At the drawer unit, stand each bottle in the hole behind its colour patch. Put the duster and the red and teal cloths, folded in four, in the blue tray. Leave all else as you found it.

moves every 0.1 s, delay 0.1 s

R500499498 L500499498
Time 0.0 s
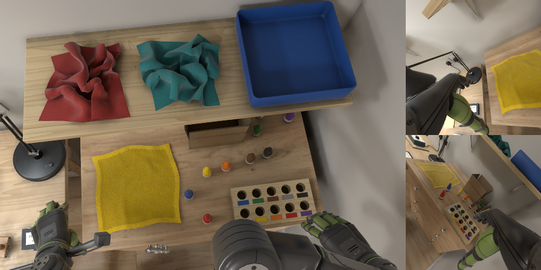C571 R566707256501600500449500586096t515488623i521606624m504606625r487607622l472604602e513637250 L422718266499600499550500414096t515512623i521394624m504394625r487393622l472396602e372671199

hold
Ri501500500r500489501l500498501
Ri502500500m501500500r500458494l502476507 L499499499
R499498499m502500500r502437467l506446496
Rm502500500r503451448l507440468
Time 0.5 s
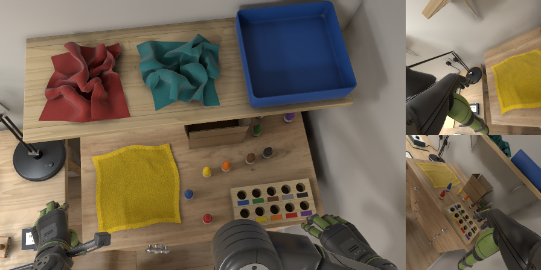C571 R566707256500600500449500586096t515488623i523605624m505606625r487575619l473587608e514637250 L422718266499600499550500414096t515512623i521394624m504394625r487393622l472396602e372671199

Ri501500500l505464455
Rl501490466
Rl500501485
Rt500501500i500499500m500499500r500501495
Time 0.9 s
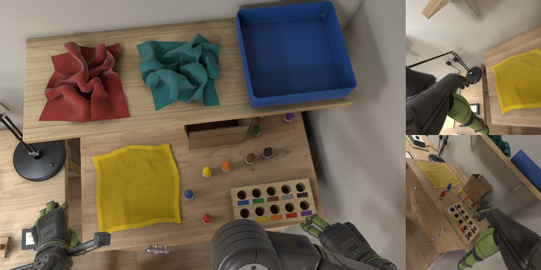C571 R566707256501600500449500586096t515488623i524605624m506606625r490539571l479538564e513637250 L422718266499600499550500414096t515512623i521394624m504394625r487393622l472396602e372671199

R497500500t500512501i500485501m500488500l500501497
R492501502i500485501
R485502504500501500500t500514501i500488500m500488500
R479503507t500512500i500489500m500488500
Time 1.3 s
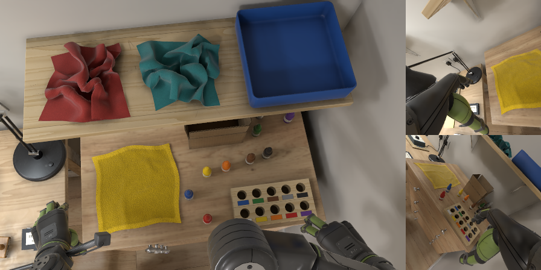C571 R564707257500600500450500586079t515499624i524591625m506595625r490540566l478539559e512637250 L422718266499600499550500414096t515512623i521394624m504394625r487393622l472396602e372671199

R472505511500502500500t500513500i500488500m500488500
R466506515t500513500i500488500m500488500
R462507517501502500500t500510500i500495500m500489500
R460508517501502500500t500503500i500496500m500495500
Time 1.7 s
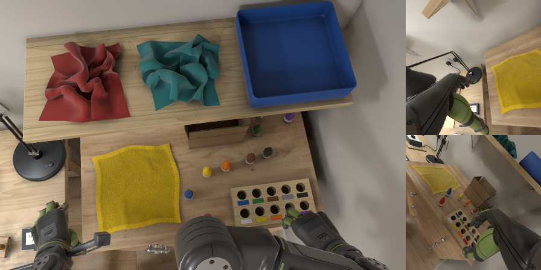C571 R551710263501600500452501587048t515515625i524577625m506580625r490540566l478539559e500638251 L422718266499600499550500414096t515512623i521394624m504394625r487393622l472396602e372671199

R459508517500502500500t500502500m500496500
R460508517500502500500t500502500i500497500
R460508517501503501500t501510498i500494499m500494498r500500498l501500498
R459508517t500504499i500498499m500498499r500500499l501500500e464500483
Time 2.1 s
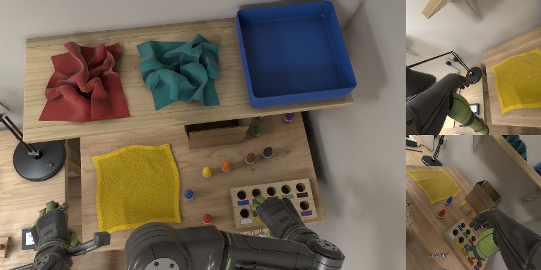C571 R534715271501600500455501589040t515519624i524574625m506574625r490540566l478539559e481642249 L422718266499600499550500414096t515512623i521394624m504394625r487393622l472396602e372671199

R459508517500502500500t500498500i500502500m500501500r500500501e471487475
R459507517500502500500r500500501l500500501e478480471
R460507517500502500500e485479472
R460508518501502500500e490481474
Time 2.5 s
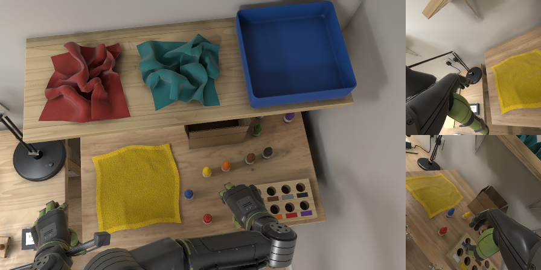C571 R516719279500600499458500591039t515520624i524574625m506574625r490540566l479539559e468638239 L422718266499600499550500414096t515512623i521394624m504394625r487393622l472396602e372671199

R460509518501502500500e494483477
R460510517501503500500e498486482
R465513515e503490490
R472519511e507495500
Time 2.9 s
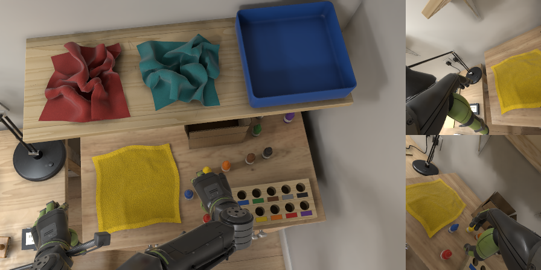C571 R499724287500600500461500592040t515519624i524574625m506574625r490540566l479539559e465631230 L422718266499600499550500414096t515512623i521394624m504394625r487393622l472396602e372671199

R480523508e509500508
R486521505e509502511
R491517502500500500500e508503510
R494511501e506502508
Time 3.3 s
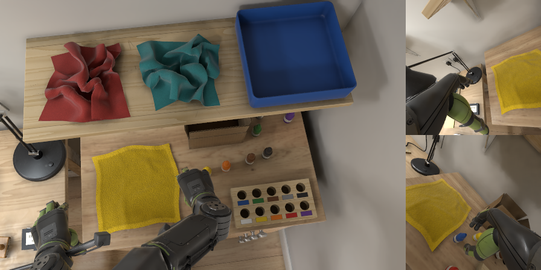C571 R490733291500600500461500592040t515519624i524574625m506574625r490540566l479539559e469630232 L422718266499600499550500414096t515512623i521394624m504394625r487393622l472396602e372671199

R497506500e504502505
Re501501502
R499499498
hold
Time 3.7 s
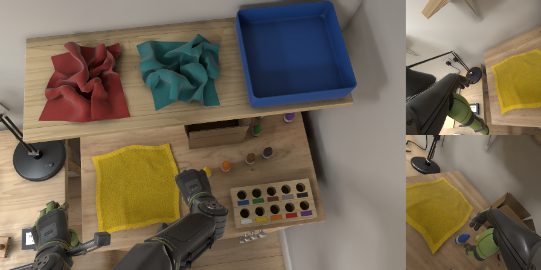C571 R489736291500600500461500592040t515519624i524574625m506574625r490540566l479539559e471631234 L422718266499600499550500414096t515512623i521394624m504394625r487393622l472396602e372671199

hold
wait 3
R500498498
R500497497
hold
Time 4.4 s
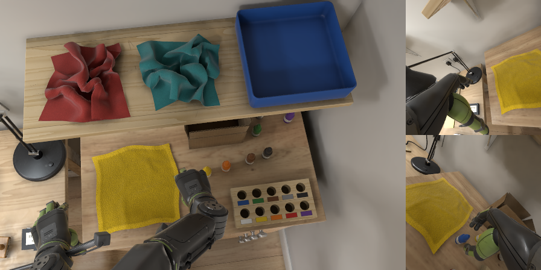C571 R489736291500600500461500592040t515519624i524574625m506574625r490540566l479539559e470631233 L422718266499600499550500414096t515512623i521394624m504394625r487393622l472396602e372671199

hold
R500499499
R500501500e504500503
R500504501e507500505
R500507502e508502508
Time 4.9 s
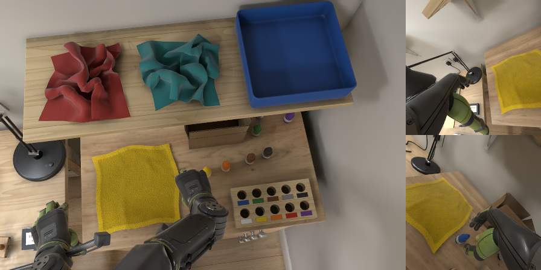C571 R489736291500600500461500592040t515519624i524574625m506574625r490540566l479539559e471630234 L422718266499600499550500414096t515512623i521394624m504394625r487393622l472396602e372671199

R501509502e508504510
R501512502e509505512
R501514502e505509512
R500513501e500511510
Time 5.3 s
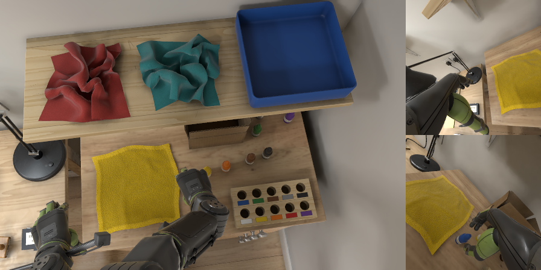C571 R490740293500600500461500592040t515519624i524574625m506574625r490540566l479539559e475632237 L422718266499600499550500414096t515512623i521394624m504394625r487393622l472396602e372671199

R499510499e497510508
R499506498e497507505
R500504498e498505504
Re499503502
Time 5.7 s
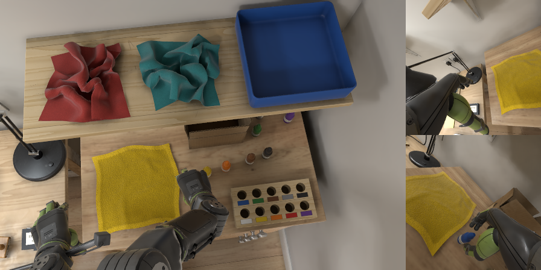C571 R490745293500600500462500592040t515519624i524574625m506574625r490540566l479539559e474635241 L422718266499600499550500414096t515512623i521394624m504394625r487393622l472396602e372671199

hold
hold
Rt500505500i500496500m500496500
hold
Ri500496500m500496500
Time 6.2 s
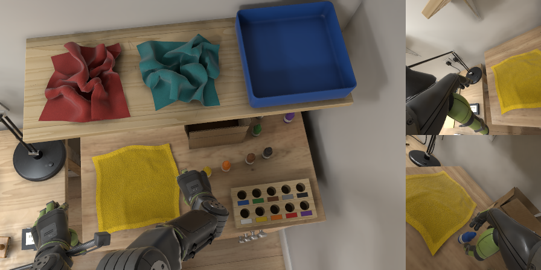C571 R490746293500600500461500592038t515520624i524573625m506573625r490540566l479539559e474636241 L422718266499600499550500414096t515512623i521394624m504394625r487393622l472396602e372671199

Rt500504500i500496500m500496500
Ri500496500m500496500
Rt500503500i500496500m500496500
Rt500503500i500496500m500496500
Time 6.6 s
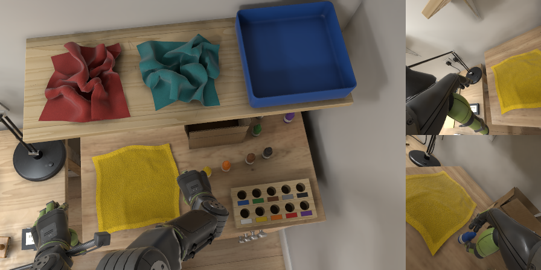C571 R490746293500600500461500592027t515526624i524568625m506567625r490540566l479539559e474636241 L422718266499600499550500414096t515512623i521394624m504394625r487393622l472396602e372671199

Rt500504500i500496500m500496500
Ri500495500m500496500
Rt499504500i500495500m500496500
Rt499504500i500495500m500496500
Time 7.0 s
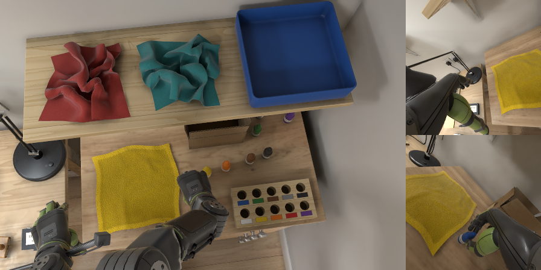C571 R490746293500600500461500592018t516529624i524562625m506562625r490540566l479539559e474636241 L422718266499600499550500414096t515512623i521394624m504394625r487393622l472396602e372671199

Rt500504500i500495500m500496500
Rt500499500i500497500m500496500
Rt501503499i500499499m500499499
Rt501510497i499497498m500498498r500501498l500500498
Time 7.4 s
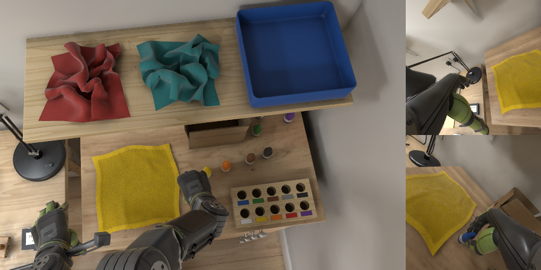C571 R490746293500600500461500592012t515531625i524558626m506558625r490540566l479539559e474636241 L422718266499600499550500414096t515512623i521394624m504394625r487393622l472396602e372671199

Rt501516496i499495498m500496498r500500497
Rt501514496i499494498m500495498r500500497l501500497
Ri498493498m500494498r500500497
Rm500493497r500500497l501501498
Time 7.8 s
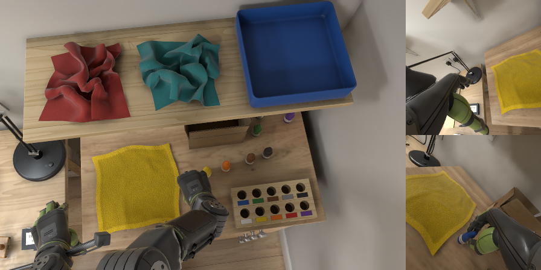C571 R490746293500600500461500592009t515534624i524558625m506559625r490540563l479539557e474636241 L422718266499600499550500414096t515512623i521394624m504394625r487393622l472396602e372671199

Rr500500497l500500498
Ri499492497r500500497l500500498
R499497499
R499493499r500501497l500501498
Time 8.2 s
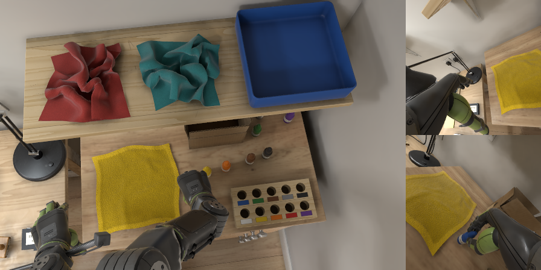C571 R490746293500600500461500592009t515534624i524558625m506559625r490540560l479539554e474636241 L422718266499600499550500414096t515512623i521394624m504394625r487393622l472396602e372671199

R500487499
R500481498
R503477498r499501499l500501499e510482488
R509477498e515482490
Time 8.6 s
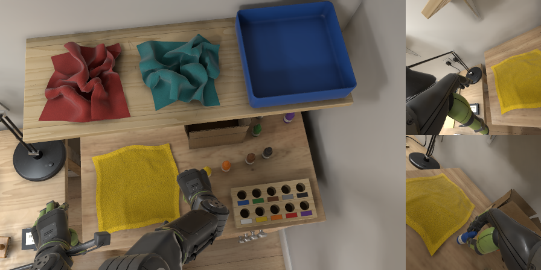C571 R490741293500600500462500592009t515534624i524558625m506559625r491541557l479540552e475632238 L422718266499600499550499414096t515512623i521394624m504394625r487393622l472396602e372671199

R518482498501500500500e518487495
R527491498t502512496r500501499l500501499e520494503
R534496499502500500500e523499509
R537498499502500500500e524501511
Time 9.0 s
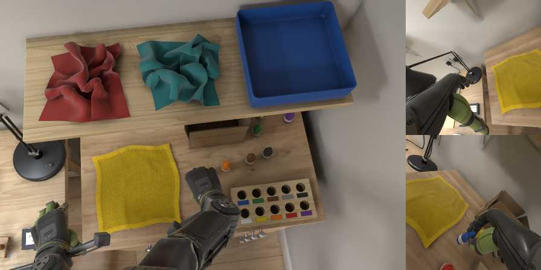C571 R497734293500600501462499592009t515534624i524558625m506559625r490542556l478542551e482627236 L422718266499600499550500414096t515512623i521394624m504394625r487393622l472396602e372671199

R537498498502500500500e526502510
R536498497502500500500e527502509
R535499497502500500500
R534499498502500500500
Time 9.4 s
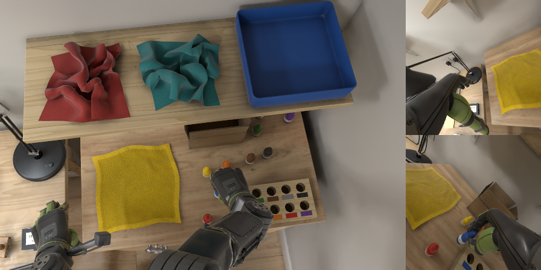C571 R514734293500600504461496592009t515534624i524558625m506559625r490542556l478542551e493627240 L422718266499600499550500414096t515512623i521394624m504394625r487393622l472396602e372671199

R529500498502500500500
R523500498
R515501498501500500500
R506503499
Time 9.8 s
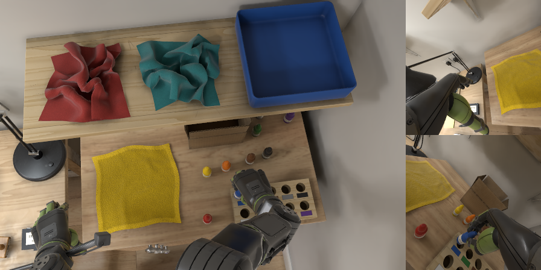C571 R527735292499600506461494592009t515534624i524558625m506559625r490542556l478542551e502628243 L422718266499600499550500414096t515512623i521394624m504394625r487393622l472396602e372671199

R501504499
hold
hold
hold
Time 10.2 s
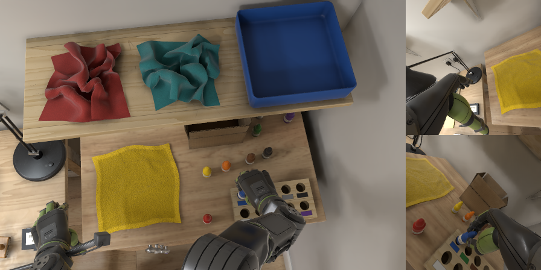C571 R528736293499600507462493592009t515534624i524558625m506559625r490542556l478542551e504630244 L422718266499600499550499414096t515512623i521394624m504394625r487393622l472396602e372671199

hold
R499500498501501499500
R499501498502501499500
R500501498503500499500
R500502498
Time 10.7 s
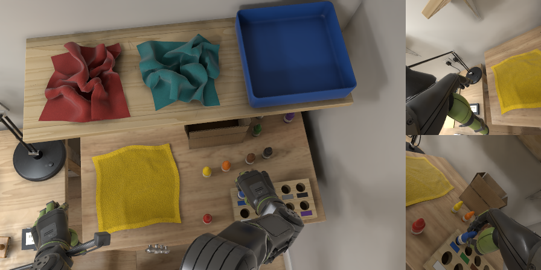C571 R528737293500600509462492592009t515534624i524558625m506559625r490542556l478542551e504630245 L422718266499600499550500414096t515512623i521394624m504394625r487393622l472396602e372671199

R500503498501500499500e503502502
R499504499
R499504499
R500504498
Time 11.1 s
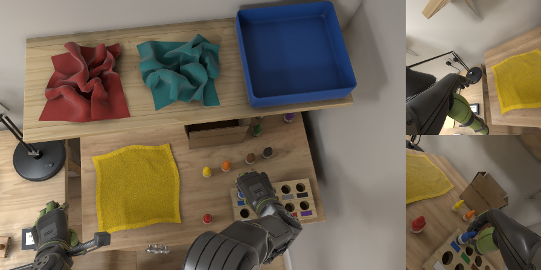C571 R528739293502599510462491592009t515534624i524558625m506559625r490542556l478542551e504631245 L422718266499600499550500414096t515512623i521394624m504394625r487393622l472396602e372671199

R500504499
R500504499
R499504498
R499504498
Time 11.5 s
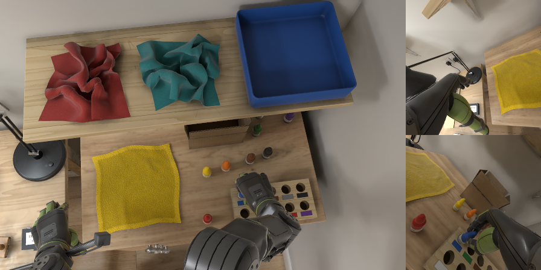C571 R528741293501599510462491592009t515534624i524558625m506559625r490542556l478542551e505633247 L422718266499600499550500414096t515512623i521394624m504394625r487393622l472396602e372671199

R500504499
R500504499
R500504498
R500504498t503512497m499493497r500501500
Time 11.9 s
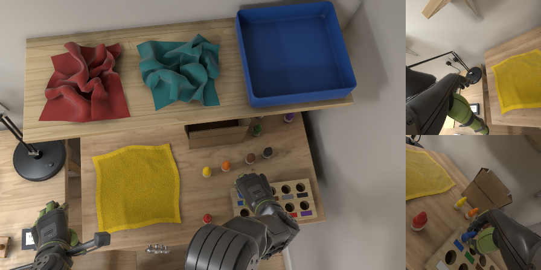C571 R528744293501599510462491592009t515534624i524558625m506559625r490542556l478542551e505635248 L422718266499600499550500414096t515512623i521394624m504394625r487393622l472396602e372671199

R499503499
R499502499
R500498499
hold
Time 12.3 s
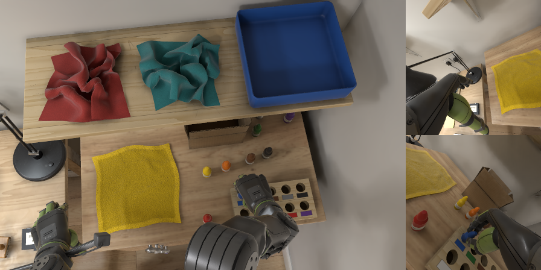C571 R528745292501599510462491592009t515534624i524558625m506558625r490543556l478542551e505636249 L422718266499600499550500414096t515512623i521394624m504394625r487393622l472396602e372671199

R500499499
hold
hold
hold
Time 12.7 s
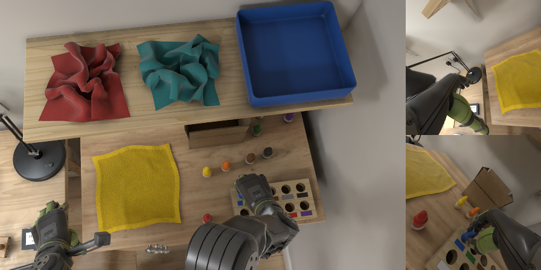C571 R528745292501599510462491592009t516534624i524558625m506557624r490543556l478542551e505636249 L422718266499600499550500414096t515512623i521394624m504394625r487393622l472396602e372671199

Rt501506498i499496499m500498499
Rt500501500i500499500m500499500
Rt500498500i500502500m500502500
Rt500496500i500504500m500504500
Rt500490500i501511500m500512500r500499502l500499501
Rt500488500i500514500m500514501r500497504l501497503
Ri499510500r500499505l501498506
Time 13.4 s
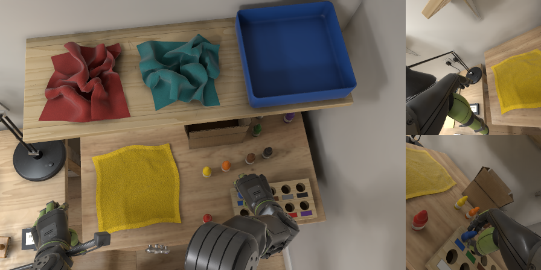C571 R528745292501599510462491592020t516529624i525564626m506563625r490543556l478542551e505636249 L422718266499600499550500414096t515512623i521394624m504394625r487393622l472396602e372671199

Rt499496500i499504500r500499503l500500504
Rm501501500r500500502l500500503
Rr500500502
Rr500500502l500500502
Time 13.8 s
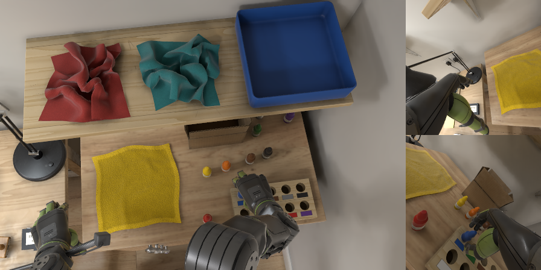C571 R528745292501599510462491592038t515520625i524573626m506573625r490541562l478540557e505636249 L422718266499600499550500414096t515512623i521394624m504394625r487393622l472396602e372671199

Rr500500502l500500502
Rr500500502
Rr500500502
Rr500500502
R499496499l501499501
R499492499r500499501
R500486498
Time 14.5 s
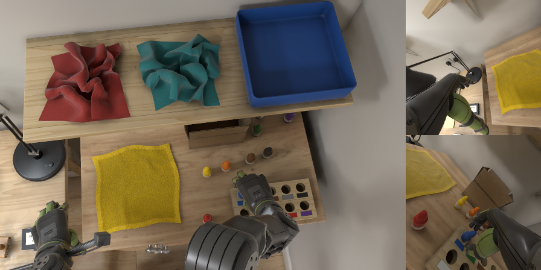C571 R528744293501599510462491592038t515520625i524573626m507573625r490541566l478539559e505635249 L422718266499600499550500414096t515512623i521394624m504394625r487393622l472396602e372671199

R500481498
R496478501
R490479506499501500500
R482484511498502500500e486492491
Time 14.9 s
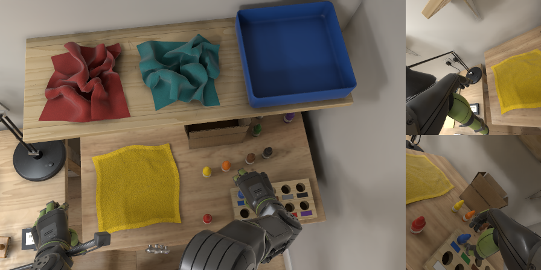C571 R528737293501599510462491592038t515520625i524573626m507573625r490540566l479539560e503631245 L422718266499600499550500414096t515512623i521394624m504394625r487393622l472396602e372671199

R474491517497502501500e483497495
R469496520497503501500e480502499
R468498521496503500500e480504501
R468499521496503500500
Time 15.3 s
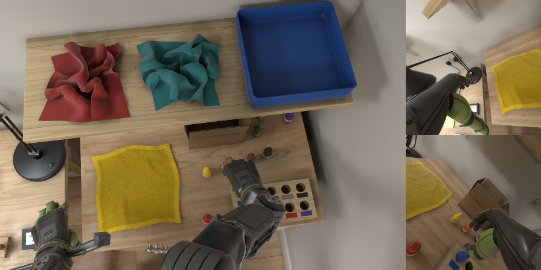C571 R518734300501600506465494594038t515520625i524573626m507573625r490540566l479539560e495629242 L422718266499600499550500414096t515512623i521394624m504394625r487393622l472396602e372671199

R470500519497503501500
R476506515498502501500
R485514510499501500500
R492519504
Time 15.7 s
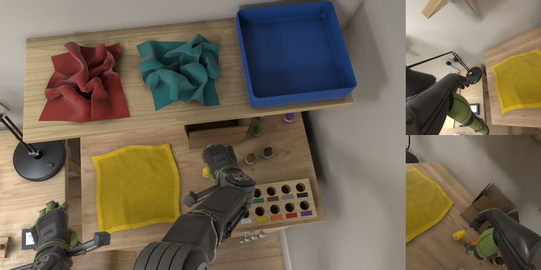C571 R505735308500600501469499595038t515520625i524573626m507573625r490540566l479539560e487632243 L422718266499600499550500414096t515512623i521394624m504394625r487393622l472396602e372671199

R497519501e501514511
R499516499
R500511498
R500505498
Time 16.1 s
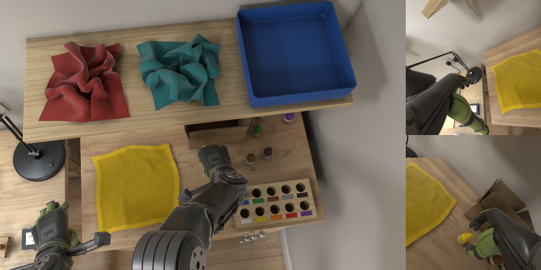C571 R503743310500600500469500595038t515520625i524573626m507573625r490540566l479539560e486637248 L422718266499600499550500414096t515512623i521394624m504394625r487393622l472396602e372671199

hold
hold
R500499499
hold
hold
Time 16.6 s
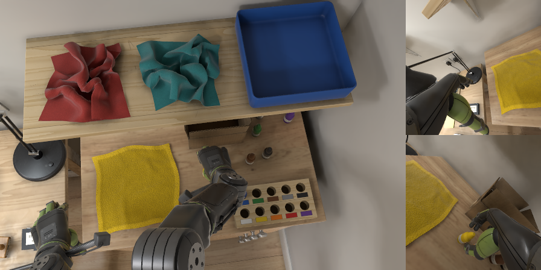C571 R503745310500600500469500595038t515520625i524573626m507573625r490540566l479539560e486639249 L422718266499600499550500414096t515512623i521394624m504394625r487393622l472396602e372671199

hold
R498499498t500506500i500494500m500495500
hold
Rt500506500i500494500m500495500
R499499498t500505500i500494500m500495500
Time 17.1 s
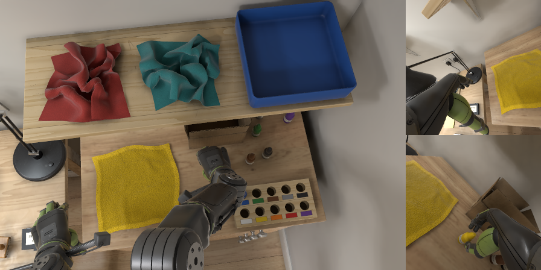C571 R503745310500600500469500595028t515525625i524568626m507569625r490540566l479539560e486639249 L422718266499600499550500414096t515512623i521394624m504394625r487393622l472396602e372671199

Rt500505500i500494500m500495500
Rt500505500i500494500m500495500
Rt500505500i500494500m500495500
Rt500505500i500494500m500495500
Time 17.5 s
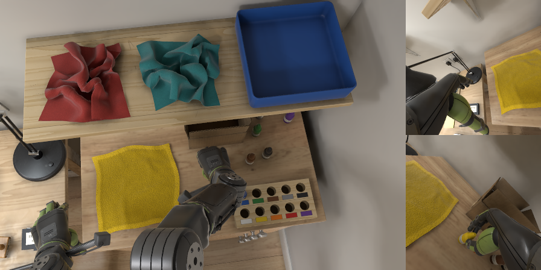C571 R503745310500600500469500595015t515531625i524561626m507562625r490540566l479539560e486639249 L422718266499600499550500414096t515512623i521394624m504394625r487393622l472396602e372671199

Rt500505500i500493500m500494500
Rt500502499i499498499m500499499
Rt501507497i499497498m500498498r500500499l500500499
Rt501513495i498495497m499496497r500500497l500500498
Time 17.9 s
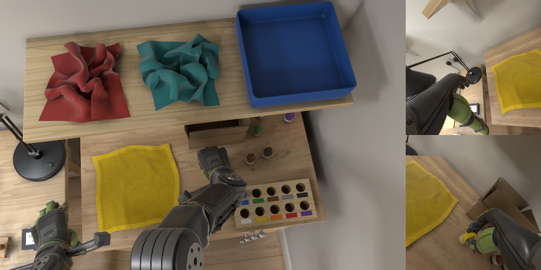C571 R503745310500600500469500595011t515532625i524557626m507559626r490540566l479539560e486639249 L422718266499600499550500414096t515512623i521394624m504394625r487393622l472396602e372671199

Rt502516495i498492497m499493497l501500497
Rr500500497
Rr500500497l501501497
Rt501513496r500500497
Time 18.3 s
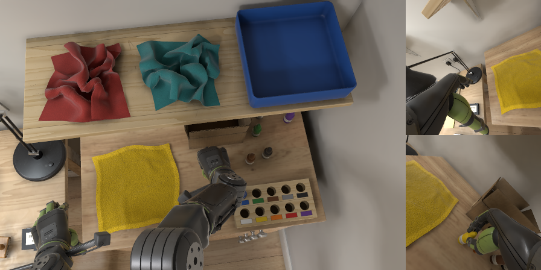C571 R503745310500600500469500595008t515535624i524557625m506559625r490540563l479539557e486639249 L422718266499600499550500414096t515512623i521394624m504394625r487393622l472396602e372671199

Rr500500497l500500498
Rr500500497l500500498
R500497499
R500494499r500501498l500501498
